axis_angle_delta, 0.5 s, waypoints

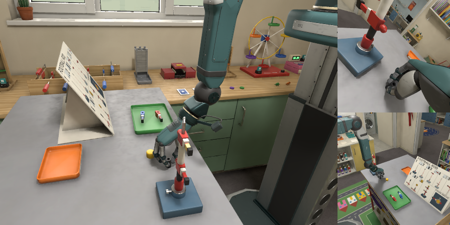R 564 -28 825, 0 0 -100, 100 -9 0, 6, tips 15 36 124, 24 56 125, 6 58 125. Base. Camera 809 459 1282, -39 -79 -47, -91 42 4

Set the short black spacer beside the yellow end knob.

position: 0.0 0.0 0.0; rotation: 0.79 0.21 0.58 0.1; gripper: 2.5; thumb: 0.0 -1.1 0.0; index: 0.0 1.4 0.0; middle: 0.0 1.1 0.0
